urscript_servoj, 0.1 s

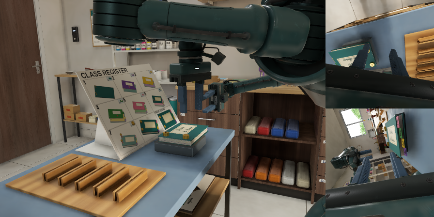R joints 56 44 -74 80 -24 63 -11, 465 -71 116, -16 98 -12, 2 -12 -99, 45. L joints 101 55 -95 132 -82 89 -113, 330 184 166, 0 0 -100, 16 99 0, 45. Torso joints 406. Base. Camera -121 743 322, 69 -69 -22, -71 -70 -3
servoj([0.9792, 0.7620, -1.2980, 1.3965, -0.4142, 1.1010, -0.1844]) # right
rq_move(151) # right
servoj([1.7673, 0.9643, -1.6541, 2.3041, -1.4359, 1.5497, -1.9636]) # left
rq_move(150) # left
set_torso([0.406])
set_base([0.000, 0.000, 0.0000])

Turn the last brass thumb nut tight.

halt
